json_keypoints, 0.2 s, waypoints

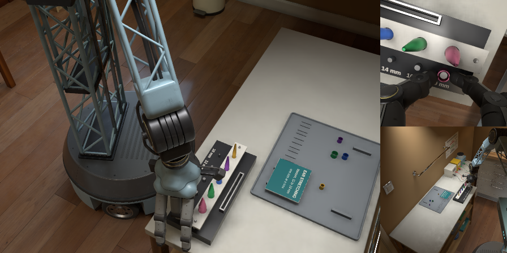R 344 -642 51, 11 1 -99, -16 -99 -2, 18, tips 0 -22 176, 30 106 170, 0 20 178, -30 106 170. Base. Camera 406 -1126 881, -7 66 -75, 100 10 0
{"arm": {"points": [331.0, -642.5, 170.6, 346.6, -623.1, 51.7, 340.5, -660.5, 50.8], "thumb": [0.0, -21.7, 175.9], "index": [30.3, 106.4, 169.9], "middle": [0.0, 19.5, 178.1], "ring": [-30.3, 106.2, 170.0]}, "base": [0.0, 0.0, 0.000]}

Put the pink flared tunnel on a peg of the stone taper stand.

{"arm": {"points": [331.0, -642.8, 182.3, 346.9, -622.3, 63.4, 340.3, -661.8, 62.5], "thumb": [0.0, -23.7, 175.9], "index": [30.3, 106.1, 169.6], "middle": [0.0, 20.0, 178.1], "ring": [-30.3, 105.8, 169.6]}, "base": [0.2, 0.0, 0.000]}
